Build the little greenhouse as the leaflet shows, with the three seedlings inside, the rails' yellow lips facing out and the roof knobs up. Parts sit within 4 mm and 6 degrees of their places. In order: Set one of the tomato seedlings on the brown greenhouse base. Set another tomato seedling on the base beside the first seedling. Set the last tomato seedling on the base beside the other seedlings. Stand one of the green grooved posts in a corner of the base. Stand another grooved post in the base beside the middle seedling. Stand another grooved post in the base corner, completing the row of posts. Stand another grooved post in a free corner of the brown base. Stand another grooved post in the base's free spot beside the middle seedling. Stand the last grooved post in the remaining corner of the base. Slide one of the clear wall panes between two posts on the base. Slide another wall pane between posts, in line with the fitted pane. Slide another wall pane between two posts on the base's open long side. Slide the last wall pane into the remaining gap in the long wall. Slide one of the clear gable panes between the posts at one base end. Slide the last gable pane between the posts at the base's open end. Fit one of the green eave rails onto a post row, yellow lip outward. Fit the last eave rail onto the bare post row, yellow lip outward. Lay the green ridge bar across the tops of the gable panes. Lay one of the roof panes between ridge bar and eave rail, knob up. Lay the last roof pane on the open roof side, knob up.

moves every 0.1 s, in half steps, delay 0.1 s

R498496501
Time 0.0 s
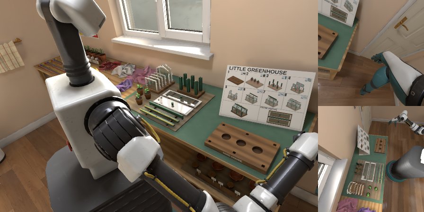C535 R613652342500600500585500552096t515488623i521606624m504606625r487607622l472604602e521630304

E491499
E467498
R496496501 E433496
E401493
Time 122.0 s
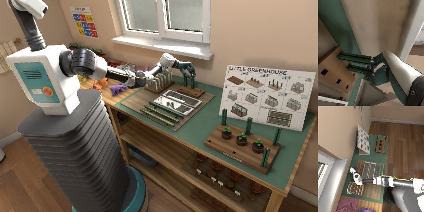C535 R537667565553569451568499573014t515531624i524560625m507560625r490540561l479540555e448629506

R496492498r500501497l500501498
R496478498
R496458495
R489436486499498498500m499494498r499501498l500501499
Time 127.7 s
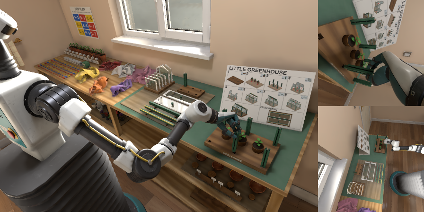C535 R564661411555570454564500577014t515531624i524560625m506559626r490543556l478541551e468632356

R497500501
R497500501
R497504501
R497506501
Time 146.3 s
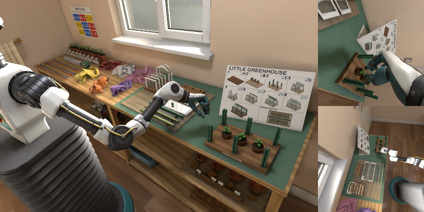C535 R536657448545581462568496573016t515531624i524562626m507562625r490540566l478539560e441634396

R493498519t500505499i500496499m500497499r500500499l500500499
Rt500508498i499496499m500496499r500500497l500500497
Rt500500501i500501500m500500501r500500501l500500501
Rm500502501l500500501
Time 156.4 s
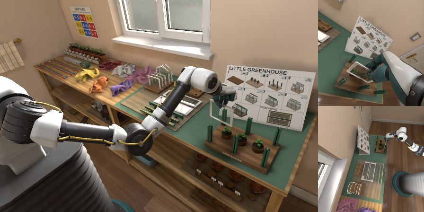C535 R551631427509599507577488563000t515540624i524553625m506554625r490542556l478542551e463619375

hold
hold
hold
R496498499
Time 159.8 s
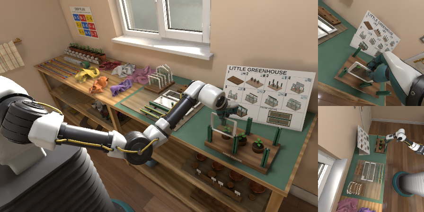C535 R552644420508599507568489572000t515540624i524553625m506554625r490542556l478542551e463622368

R496540500
R496542500
R496548499
R496548499
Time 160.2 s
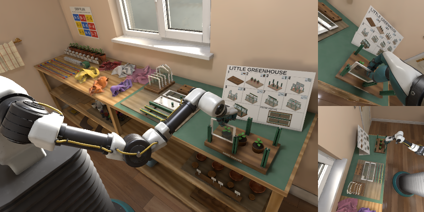C535 R552654420508599507568490572000t515540624i524553625m506554625r490542556l478542551e461624368

R496542499
R496536500
R496526500
R496518500
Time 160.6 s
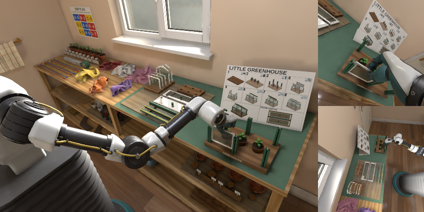C535 R552664420507599507568490572000t515540624i524553625m506554625r490542556l478542551e459627368

R498512499498502499500
R498506499
R498500499500500500500
R496496499
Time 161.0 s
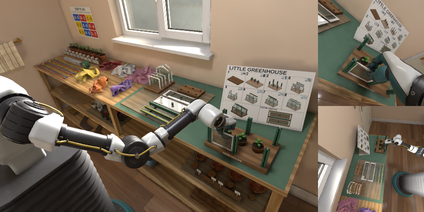C535 R552666420508599507569490572000t515540624i524553625m506554625r490542556l478542551e459627369

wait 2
Rt501509496i499495498m500496498r500501500
Rt500503499i500498499m500498499
Rt500499500i500501500m500501500r500499500
Rt500497500i500503500m500503500r500499500
Rt500495500i500505500m500505500
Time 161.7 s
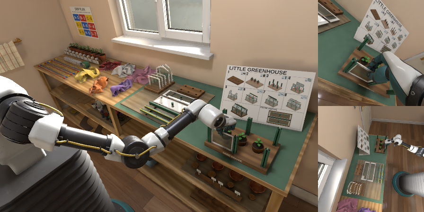C535 R552666420507599507569490572001t515539624i524554625m506555625r490542556l478542551e459627369

Rt500493500i500507500m500507500r500500503l500499501
Rt500495500i500505500m500504500r500499504l500498505
Rt500498500r500499507l500499504
R496492500
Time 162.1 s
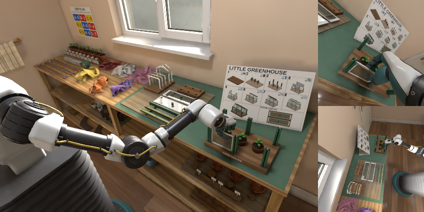C535 R552666420507599507569490572014t515533624i524561625m506561625r490541559l478540553e459627369

R496478500r500500504l500500502
R498460499t500501500r500500503l501499504
R498450499l500500502
R496452499l500500502
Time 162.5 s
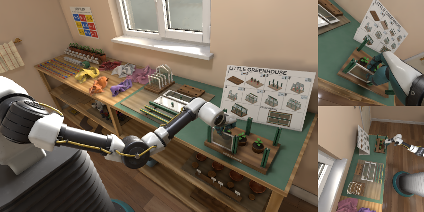C535 R552661420508599507568490572014t515533624i524561625m506561625r490540565l479539558e460626368

R496470500l500500501
hold
hold
hold
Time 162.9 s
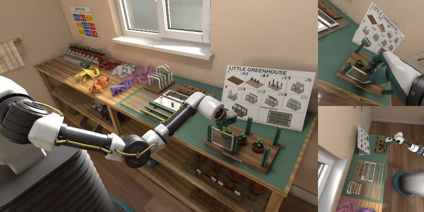C535 R552657420507599507569490572013t515533624i524561625m506561625r490540566l478539559e460625368

B500500501
B505503507
B512508520
B521513535
B529519548
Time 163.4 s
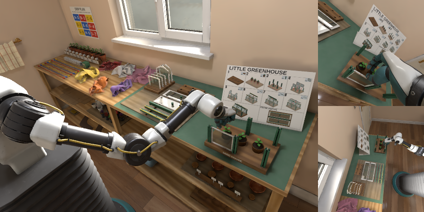C535 R551656431507599508566489575013t515533624i524561625m506561625r490540566l478539559e462625380

B535524558
B538527565
B541529571
B542529571
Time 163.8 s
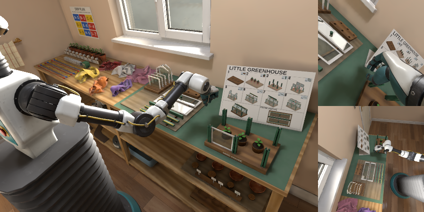C535 R543657478506599508553490584013t515533624i524561625m506561625r490540566l478539559e463625409

B540528569
B538526565
B532522556
B527518545
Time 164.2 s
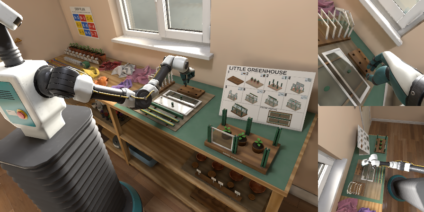C535 R520657537504600509534490593013t515533624i524561625m506561625r490540566l478539559e457625451

R499494493 B519513532
B511507518
hold
hold
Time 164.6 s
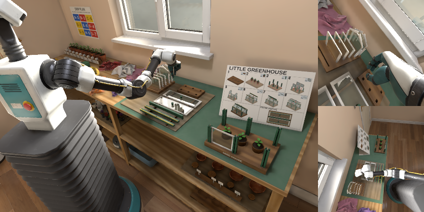C535 R505657564503600509524490596013t515533624i524561625m506561625r490540566l478539559e451625472

hold
hold
hold
hold
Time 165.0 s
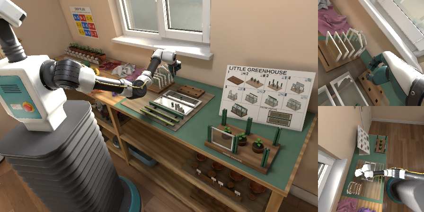C535 R505657563503599510524490596013t515533624i524561625m506561625r490540566l478539559e451625473

hold
hold
hold
hold
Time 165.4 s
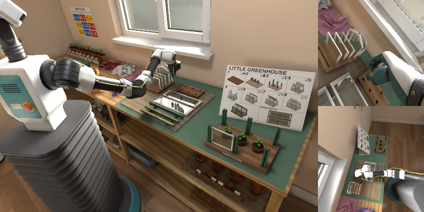C535 R505657563503599510524490596013t515533624i524561625m506561625r490540566l478539559e451625473

R475500513500508500500
R450504528500518500500
R429506540500526500500
R422508546500530500500
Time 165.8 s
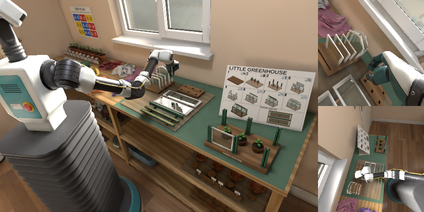C535 R500658566503599509530490595013t515533624i524561625m506561625r490540566l478539559e447628474

R412510554498532501500
R414510553498534501500
R415510551500532500500
R420508548500530500500
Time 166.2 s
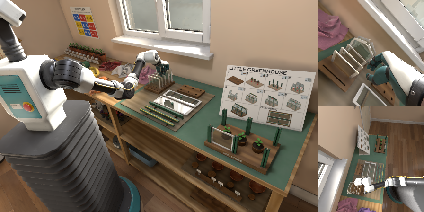C535 R483661577504600508552491585013t515533624i524561625m506561625r490540566l478539559e431632484

R432506540499526498500
R449502529499520498500
R470500514
hold
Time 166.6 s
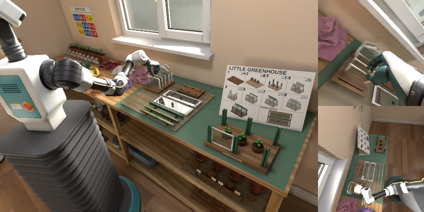C535 R468663586506600506568492573013t515533624i524561625m506561625r490540566l478539559e417630493

hold
hold
hold
hold
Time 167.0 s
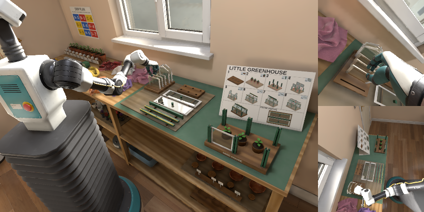C535 R468663586506600506568492573013t515533624i524561625m506561625r490540566l478539559e417630493

R497514500
R497532500
R497536497
R497526497
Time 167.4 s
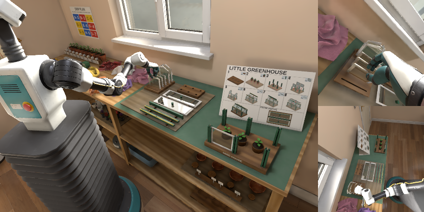C535 R468669586506600506568492573013t515533624i524561625m506561625r490540566l478539559e417630492

R497512497
hold
Rm500501501
Rt500504500i500495500m500496500
Rm500496500
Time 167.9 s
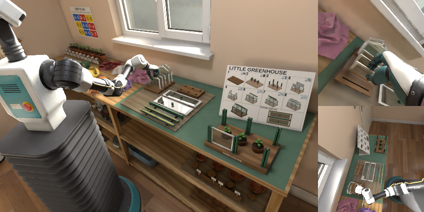C535 R468671586506600506568492573013t515533624i524561625m506560625r490540566l478539559e416631492

Rt500504500i500495500m500495500
Rt500504500i500495500m500496500
Ri500495500m500495500
Rt500504500i500495500m500495500
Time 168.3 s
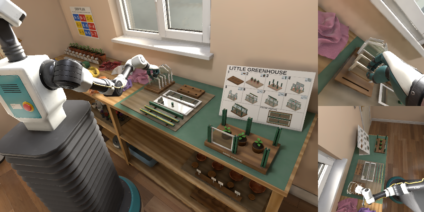C535 R468671586506600506568492573002t515538624i524555626m506555625r490540566l478539559e416631492

Rt501503499i499498499m500499499
Rt501509497i498497498m499498498r500500498l501500498
Rt502515494i498495497m499496496r500500497
Rm499494497l501500497
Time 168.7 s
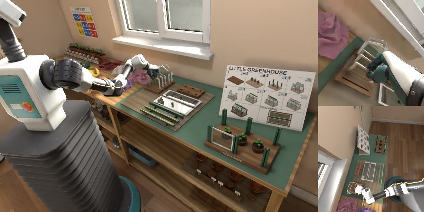C535 R468671586506600506568492573000t515539624i523553625m506554625r490540565l479539558e416631492

Ri499493497m500493497r500500497
Rr500500497l500500498
Rr500500497l500500498
Ri498493498r500500497l500501498
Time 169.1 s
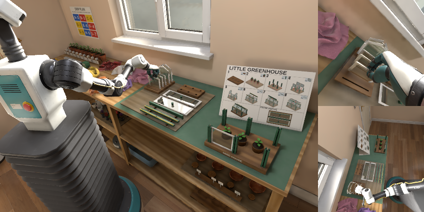C535 R468671586506600506568492573000t515540624i524553625m506553625r490540561l479540555e416631492

hold
R497492500r500501497l500501498
R497478500
R500458497
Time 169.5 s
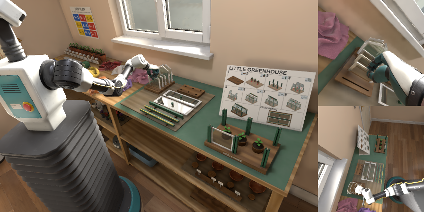C535 R468670586506600506568492573000t515540624i523553626m507553625r491541558l479541553e416630492

R514440489500496500500t501513495m499494497r499501499l500501498
R532430476500490500500
R555432463501480502500
R574436452503474500500r500501499
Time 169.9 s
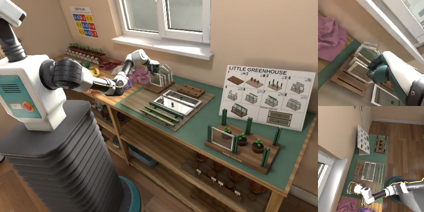C535 R472660584506600506565491575000t515540624i523553626m506553625r490542557l478542551e420630491

R580438447502472499500
R582438445502472499500
R580438447502472499500
R579438448502472499500
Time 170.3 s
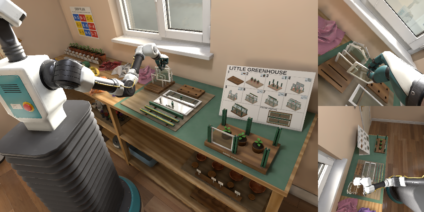C535 R491646572505599509547490588000t515540624i523553626m506553625r490542556l478542551e441627481

R579438448503472500500
R574442452503474500500
R562452459500478500500
R546462468500482500500
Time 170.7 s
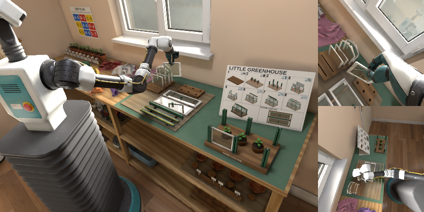C535 R506635563503599511530488595000t515540624i523553626m506553625r490542556l478542551e453619475

R522478482
hold
hold
hold
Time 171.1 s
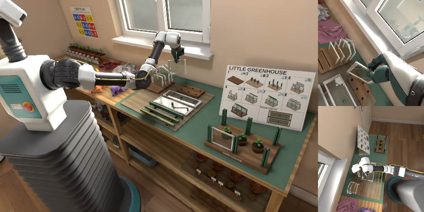C535 R512631559502599511522488597000t515540624i523553626m506553625r490542556l478542551e458614474

B499499499
B496496494
B492492488
B488487482
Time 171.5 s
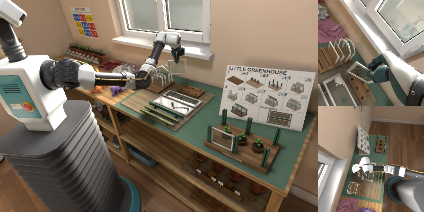C535 R514631557503599511524489596000t515540624i523553626m506553625r490542556l478542551e460614469

B484483476
B479479470
B476477466
B473474462
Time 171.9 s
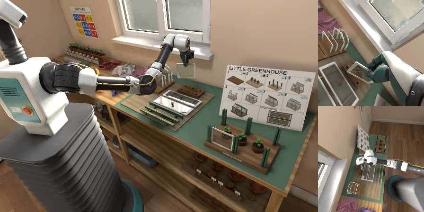C535 R530631534503599511531489594000t515540624i523553626m506553625r490542556l478542551e470614450

B471471458
B469470456
Rt500512495 B468469453
B467468453
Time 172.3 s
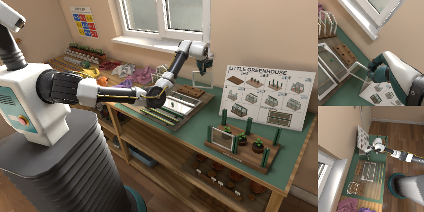C535 R550631495505599510543489589000t515540624i523553626m506553625r490542556l478542551e480614418

B467468453
B468469454
B469470455
B471472458
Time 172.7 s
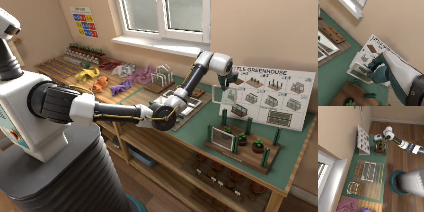C535 R565631455506599510554488583000t514539624i523553625m506553625r490542556l478542551e485614392

B473474462
B477477466
B481481472
B484484476
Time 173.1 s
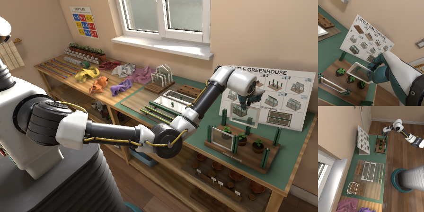C535 R574631415507599509563488576000t514539624i523552625m506553625r490542556l478542551e487614363

B488488483
B492492489
B496496494
hold
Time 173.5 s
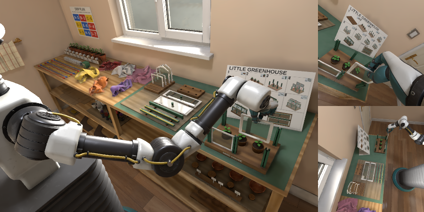C535 R577631396508599509568488573000t514539624i523552625m506553625r490542556l478542551e487614349

hold
hold
hold
hold
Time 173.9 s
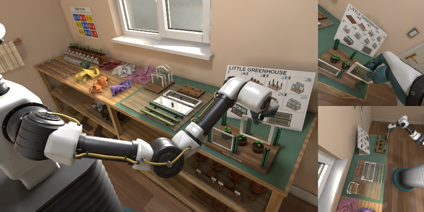C535 R577631396508599509568489573000t514539624i523552625m506553625r490542556l478542551e487614348

hold
hold
hold
R495508507
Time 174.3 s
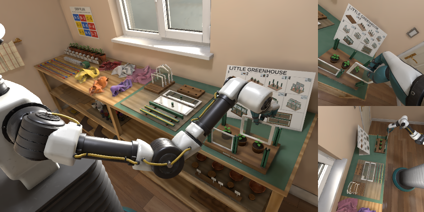C535 R577631395508599509568489572000t514539624i523552625m506553625r490542556l478542551e487614348

R493520512503500499500
R492526514504500500500
R495520513
R495512509
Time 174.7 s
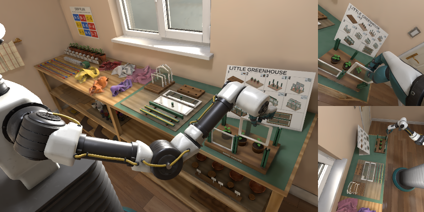C535 R576636398508599511568487572000t514539624i523552625m506553625r490542556l478542551e486616349

hold
hold
hold
hold
hold
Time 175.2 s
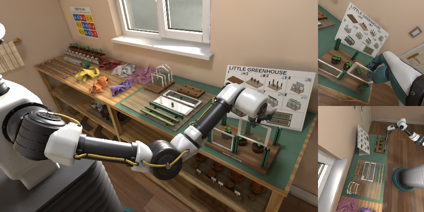C535 R576637399508599511568487572000t514539624i523552625m506553625r490542556l478542551e486617349

R498498499
R498500499500502500500
R496502499
R496504499
R496504499
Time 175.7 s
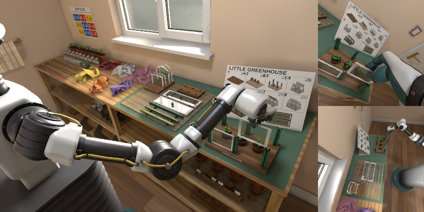C535 R576638399508599510569487572000t514539624i523552625m506553625r490542556l478542551e486617349

R496506500
R496506500
R497506501
R497506501
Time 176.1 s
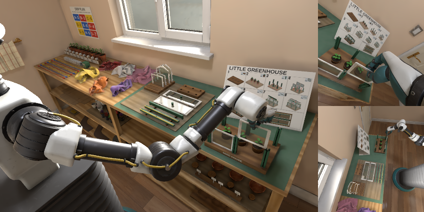C535 R576640399508599511569487572000t514539624i523552625m506553625r490542556l478542551e485618349

R496506499
R496506499
R496506499
R496506500
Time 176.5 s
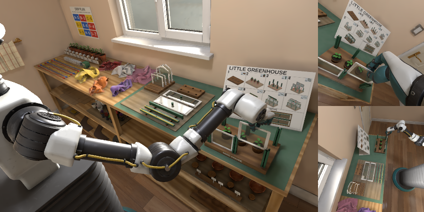C535 R576643399508599510569487572000t514539624i523552625m506553625r490542556l478542551e485619349

R496504500
hold
hold
hold
R496510499
